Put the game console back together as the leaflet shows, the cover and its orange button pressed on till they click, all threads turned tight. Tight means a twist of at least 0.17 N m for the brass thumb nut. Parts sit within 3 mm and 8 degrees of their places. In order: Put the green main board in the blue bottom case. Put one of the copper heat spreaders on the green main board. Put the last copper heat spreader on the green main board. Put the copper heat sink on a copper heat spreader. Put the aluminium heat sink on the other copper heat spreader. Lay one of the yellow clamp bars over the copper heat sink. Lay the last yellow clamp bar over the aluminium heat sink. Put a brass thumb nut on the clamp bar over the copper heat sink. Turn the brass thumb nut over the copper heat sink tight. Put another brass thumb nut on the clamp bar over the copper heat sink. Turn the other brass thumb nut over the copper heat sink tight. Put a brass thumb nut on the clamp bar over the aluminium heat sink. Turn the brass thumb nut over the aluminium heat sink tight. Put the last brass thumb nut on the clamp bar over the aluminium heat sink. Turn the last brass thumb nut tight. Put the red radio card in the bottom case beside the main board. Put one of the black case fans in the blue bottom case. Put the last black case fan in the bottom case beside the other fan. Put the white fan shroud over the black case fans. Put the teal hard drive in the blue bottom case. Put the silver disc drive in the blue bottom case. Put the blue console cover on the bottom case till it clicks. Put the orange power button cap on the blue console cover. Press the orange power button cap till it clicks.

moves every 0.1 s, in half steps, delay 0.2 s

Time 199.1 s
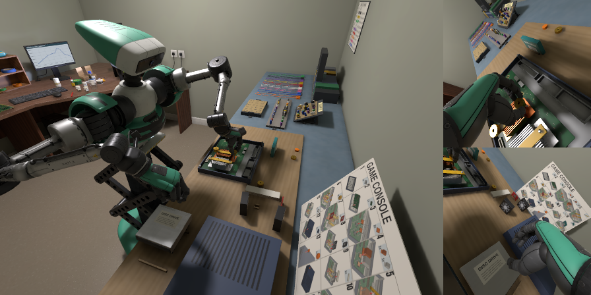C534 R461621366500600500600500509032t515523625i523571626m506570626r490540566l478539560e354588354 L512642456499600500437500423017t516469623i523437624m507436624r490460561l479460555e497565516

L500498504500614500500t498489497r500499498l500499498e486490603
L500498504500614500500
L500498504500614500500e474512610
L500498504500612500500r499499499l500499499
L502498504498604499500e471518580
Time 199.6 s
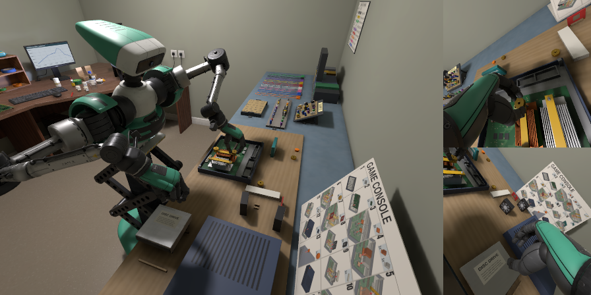C534 R461620366501600500600499509032t515523625i523571626m506570626r490540566l478539560e354588354 L512642456499600500401499511017t517469624i523437625m507436624r490459557l479459552e495561539

L502500504497594501500
L502498504499584502500t497491498i500506499r500498499
L503498502499578502500
L503500502497572501500e501532514
Re500498500 L503500502497572501500e508558514
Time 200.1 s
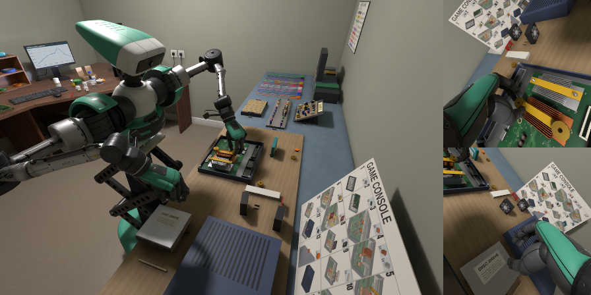C534 R461620366501600500600500509032t515523625i523571626m506570626r490540566l478539560e354588354 L512642457499600501441498581017t516467623i523436625m507435624r490458556l478458551e489565557

L503500502497578501500t499489496i499506498m499507498e515572502
L504500500499584502500e522568483
L504500500499594502500
L504500500499604502500
L503500499499610502500e535526421
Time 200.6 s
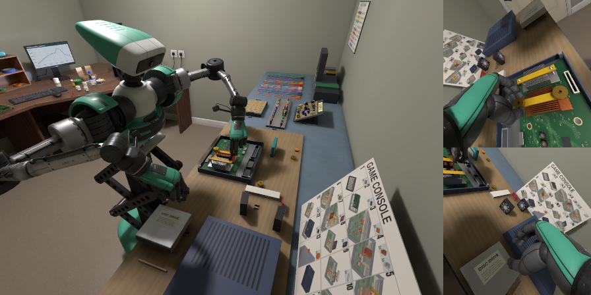C534 R461620366501600500600499509032t515523625i523571626m506570626r490540566l478539560e354588354 L512642457500600501513499599017t515467624i524437625m506435625r490457556l478458551e491578558

L503500499499614502500
L501500498501614503500e529508392
L501500498502614501500
L499498497502614501500e512490393
L499500497502614501500t499491498
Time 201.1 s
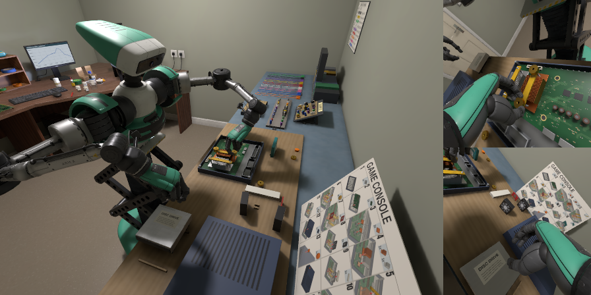C534 R461620366500600500600500509032t515523625i523571626m506570626r490540566l478539560e354588354 L512642457499600500590501544016t515467623i524437625m506435625r490457556l478458551e499584538

L498498499502586501500t500495499i500502500m500503499e500488430
L497498501502544501500t500499500i500499500m500499500
L497500501500486500500t500500499i500498500m500498500
L497502501500432500500t500500499i500498500m500497500
L499500502500398500500t500501499i500497500m500497500e499502581
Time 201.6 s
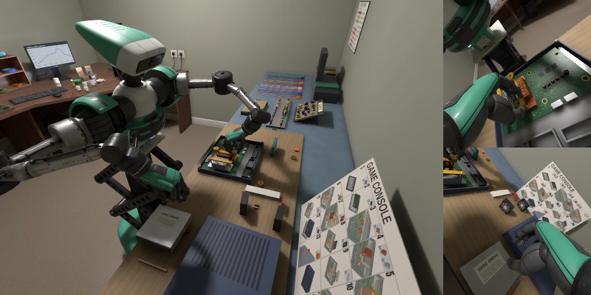C534 R461620366500600500600500509032t515523625i523571626m506570626r490540566l478539560e354588354 L512642457499600500594501467018t515469624i524437625m506435625r490457556l478458551e501582518

L500498504500386500500t500502500i500496500m500496500
L498498503499384502500t500503500m500498500e484494606
L499496502497386501500i500498500r500501501l500501501
L499498502497386501500t500503500i500498500r500501502e468484597
L499498502497386501500t500503501r500502506l501502505
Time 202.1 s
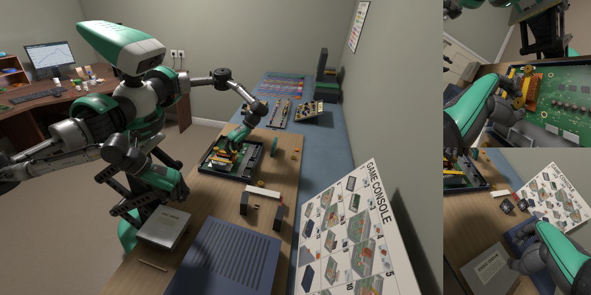C534 R461620366500600500600500509032t515523625i523571626m506570626r490540566l478539560e354588354 L512642457500600501588500547026t515472623i524433625m506431625r490457556l478458551e499583538

L498496499497394501500r500501504l501501504
L498498499497404501500r500501507l501502504e471456545
L498496499498412499500r500501505l501501503
L497496501498420499500r500501503e482462519
L496498500500424500500r500500502e491486511
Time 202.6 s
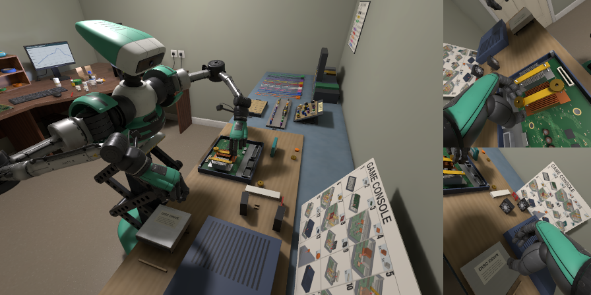C534 R461620366500600500600500509032t515523625i523571626m506570626r490540566l478539560e354588354 L512642457499600501512499599030t514476624i524431625m506431625r490459562l479461556e491576557

L498500499500424500500r500500501l500500501
L498498499500420500500
L499496497498416499500
L499498497500408500500l500499501e522484450
L499500497500398500500
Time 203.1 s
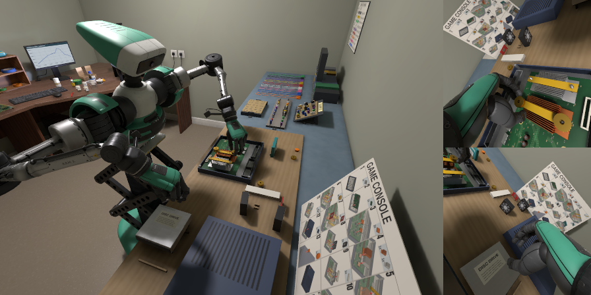C534 R461620366500600500600500509032t515523625i523571626m506570626r490540566l478539560e354588354 L512642457498600501444498583030t514476624i524431625m506431625r490460566l479462559e489570559

L501500498501390498500e534482404
L501500498503386499500
L501498498503386499500e526492385
L499500497502386501500
L498500499503386502500t501495500i500503501m501503501e513516399
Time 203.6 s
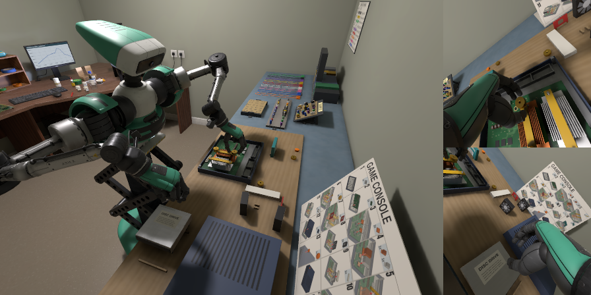C534 R461621366500600500600500509032t515523625i523571626m506570626r490540566l478539560e354588354 L512642457499600499401499516030t514476624i524431625m506431625r490460566l479461560e496567541

L497502501503386502500t501490500i500509501m501509501e501498403
L498500499503404502500t500498500i499501500m501500500e490474415
L498496499502444501500t500494499i499502499m500502499r500500499l500500499
Lt502490497i499502498m499502498r500500497l500500497
L499500502t502487496i499505498m499505498l501500497
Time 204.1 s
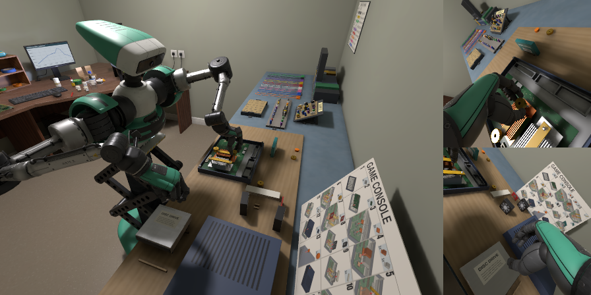C534 R461620366500600500600500509032t515523625i523571626m506570626r490540566l478539560e354588354 L512642457500600499439499421021t514471625i524436626m507436626r490460566l479461560e498566516

Lr500500497
L500500500502518501500t502488497i500504499m500503499r500500497l501499498
L499500502502558501500r500500497l500500498e496480530
L501498503500594500500i500505499r500500497l500500498
L501498503500610500500t501489497r500500497l500500498e493478582
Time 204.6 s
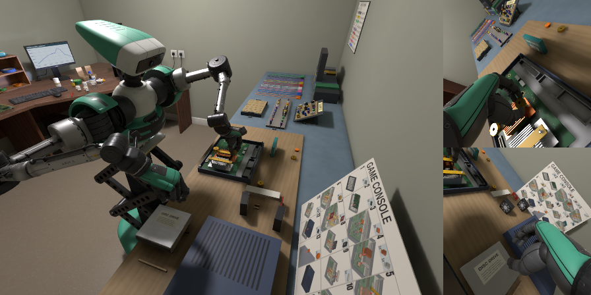C534 R461621366500600500600500509032t515523625i523571626m506570626r490540566l478539560e354588354 L512642456499600500442499418017t515469624i523436624m506437624r490460562l479460556e497565515

L501498503500612500500l500499498
L501498503500612500500r500499498l500499498e485494605
L499500502500614500500
L499500502498614499500e472510607
L499498502497610501500t500489497i499506499m500503499r499499499l500499499
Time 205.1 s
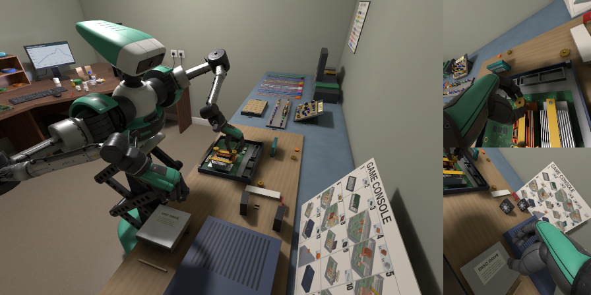C534 R461620366501600500600500509032t515523625i523571626m506570626r490540566l478539560e354588354 L512642457499600500400499497017t515469624i524436625m506438624r490460558l479460553e495561535

L499500502499600502500
L499500502500592500500
L499500502499582502500i499508498m500505499r500499499e485502529
L500500500497574501500e495520520
L500500500497570501500e505550519
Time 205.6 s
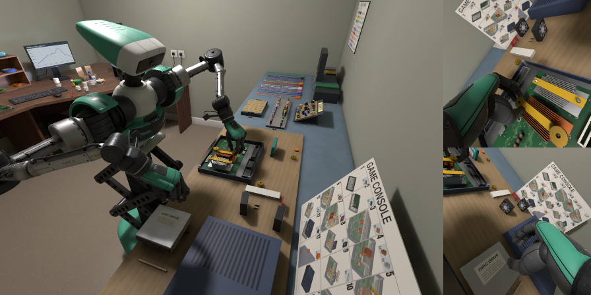C534 R461621366500600500600500509032t515523625i523571626m506570626r490540566l478539560e354588354 L512642457499600501439498579017t515467624i524435625m506436624r490458557l478458551e489564556

L499500502499572502500
L499500502499576502500e515564497
L499502502500580500500
L499502502500590500500
L499502502502604501500
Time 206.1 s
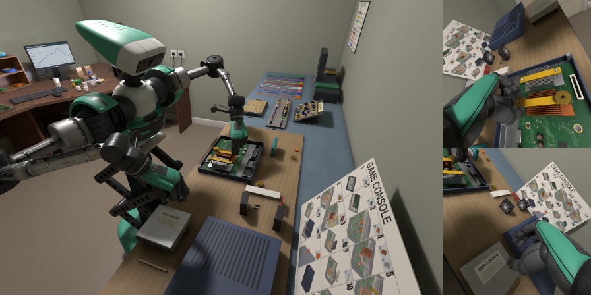C534 R461621366500600500600500509032t515523625i523571626m506570626r490540566l478539560e354588354 L512642457499600500501500600017t514468624i524436625m506437625r490458556l478458551e490575559

L499502502501612503500
L499502502502614501500e533516405
L497502501500614500500
L497500501503614499500e519502397
L497500501503612499500e512490398
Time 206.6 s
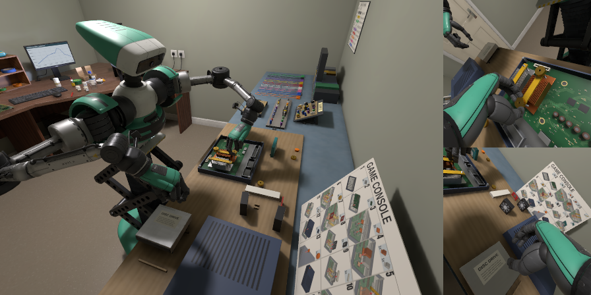C534 R461621366500600500600500509032t515523625i523571626m506570626r490540566l478539560e354588354 L512642457499600499580501560017t513468624i524436625m506437625r490458556l478458551e498584542

L499500502503610499500t503489497i499504498r500499500e503482404
L499500502503582499500t501495499i500502500m500501500
L501500503503540499500t499500500i500499500m500499500r500501500
L500502504502480497500t499501500i500499500m500498500r500501500
L501502503502426497500t499501500i500498500m500497500e500502558
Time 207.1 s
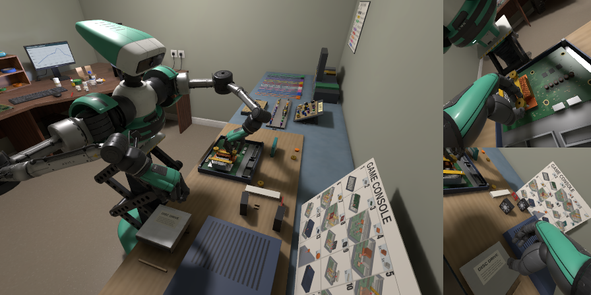C534 R461621366500600500600500509032t515523625i523571626m506570626r490540566l478539560e354588354 L512642456498600499596502472017t514470624i523437625m506438625r490457556l478458551e501582519

L502500504501396498500t500501499i500497500m500497500
L502498504500386500500t501502499i500496500m500496500e490496599
L501498503500384500500t502504500i500496500m500496500r500500503l500501501
L499498502498384499500m500496500r500501504l501502505e474486603
L499498502498386499500m500498501r500501507l500501504
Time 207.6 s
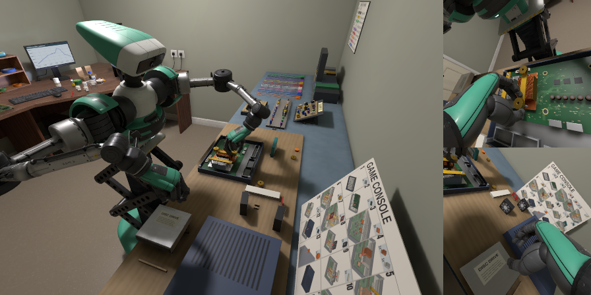C534 R461620366500600500600500509032t515523625i523571626m506570626r490540566l478539560e354588354 L512642457499600501595501530024t513472624i524433625m506433625r490458556l478458551e500583533

L500496500498386499500l500501502e463476590
L500498500497394501500r500501505l500500502
L498498499498406499500r500500502e470454547
L498496499498414499500r500500502
L498496499498420499500l500500502
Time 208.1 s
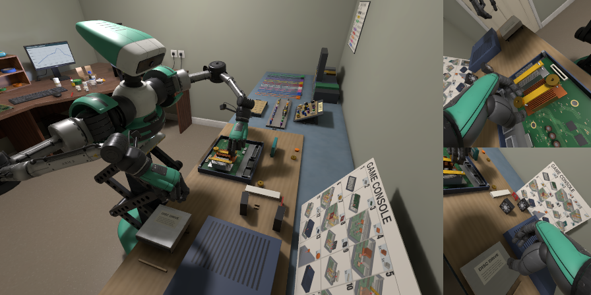C534 R461621366500600500600500509032t515523625i523571626m506570626r490540566l478539560e354588354 L512643457499600501526499596031t514476624i524431625m506430626r490460564l478460556e492578556

L498498499498426499500e490478508
L498498499498428499500
L498498499500422500500l501500501
L499498497500416500500
L499498497501410498500e522488450
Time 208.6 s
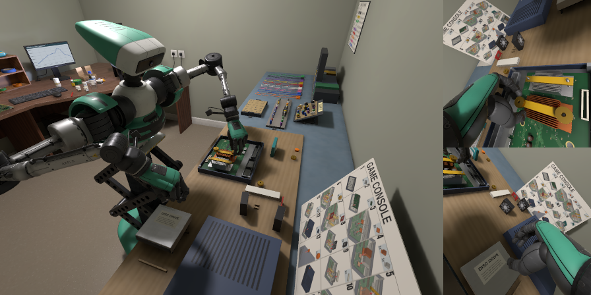C534 R461620366500600500600500509032t515523625i523571626m506570626r490540566l478539560e354588354 L512642457498600500457499590031t514476624i524431625m506430626r490460566l478460558e488570559

L499498497501400498500l500501501
L499498497501392498500e532478407
L499500497500388500500
L499500497502386501500e525494387
L499500497503386502500
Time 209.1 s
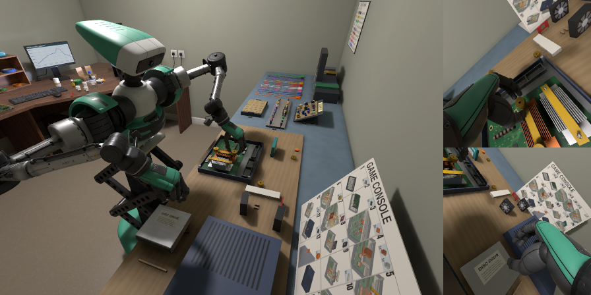C534 R461620366500600500600500509032t515523625i523571626m506570626r490540566l478539560e354588354 L512642457498600499404499527031t514476624i524431625m506430626r490460566l479461560e494566546

L498498499504386500500t501496500i500503500m500505499e513514396
L498502499503388502500t501490500i500509500m500511499e503506404
L498500499502404501500t501498500i500499500m500501500e493484422
L498498499502446501500t500495498i500501499m500501499r500500498l500499499
L497498501502482501500t501491497i499502499m500503498r500500497l501500497
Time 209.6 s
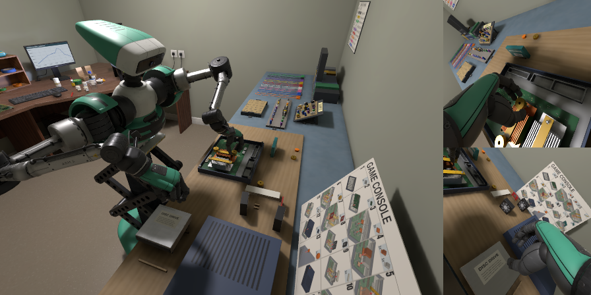C534 R461621366500600500600500509032t515523625i523571626m506570626r490540566l478539560e354588354 L512642457499600499426499432022t515472624i524434625m506435625r490460566l479461560e498567520

Lt501488497i499506499m500507498r500500497l501500497
Lr500500497l501500497
L499498502500516500500m500504499r500500497l501500497
L499498502500556500500t501489497i500504499r500500497e496480530
L501498503500590500500t500489497i500505499m500504499r500500497l500500498
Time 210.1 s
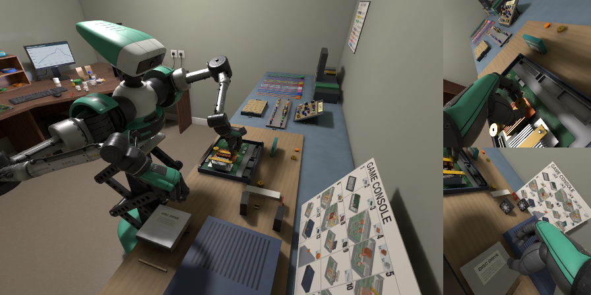C534 R461620366500600500600500509032t515523625i523571626m506570626r490540566l478539560e354588354 L512642456499600500445499417018t515469624i523436625m506437624r490460563l479461557e497565514

L501498503500604500500r500500497l500500498
L499500502500606500500e490484587
L499500502500608500500m500505498r499499498l500499498
L499498502500608500500
L501498503500608500500e476512604
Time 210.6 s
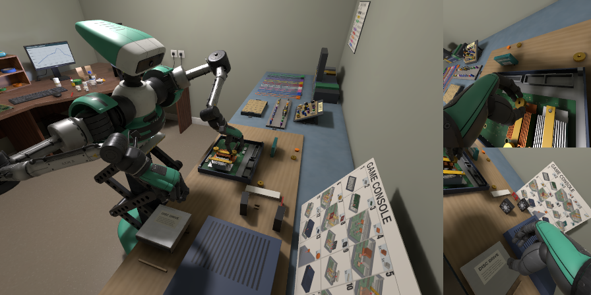C534 R461621366500600500600500509032t515523625i523571626m506570626r490540566l478539560e354588354 L512642457499600500403499475017t516469624i524436625m506437625r491460558l479461553e496561529

L501500503497606501500r500499499l500499499
L499500502497598501500e472514579
L498500503497592501500
L499500502499582502500t499490497r500498499l500499500
L501500503499574502500
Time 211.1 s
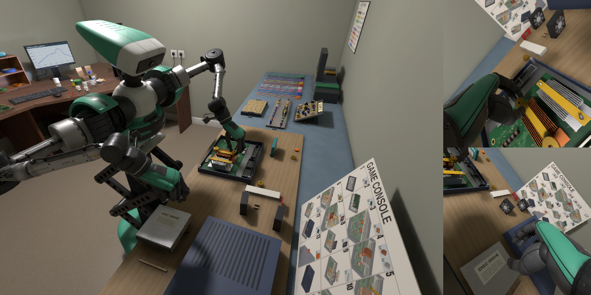C534 R461620366500600500600500509032t515523625i523571626m506570626r490540566l478539560e354588354 L512642457499600501423499564017t516468624i524436625m506437625r490459557l478459551e490564553

L502500501497570501500e501530514
Re498500499 L500500500497570501500e510560515
L500500500499574502500e516580505
L502500501500578500500e518580492
L502500501500590500500
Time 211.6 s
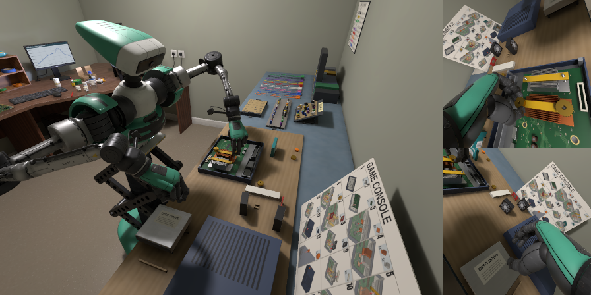C534 R461621366500600500600500509032t515523625i523571626m506570626r490540566l478539560e354588354 L512642457499600500482499598017t515468624i524436625m506436625r490457556l478458551e489570559

L500500500500594500500t500493498i499504499m500505498
L499500502499566502500t500498500i500502500m500502500
L499500502500522500500t500501500i500499500m500499500
L498500503501462498500t500501500i500498500
L498502503501418498500t500502500i500498500m500498500e474472548
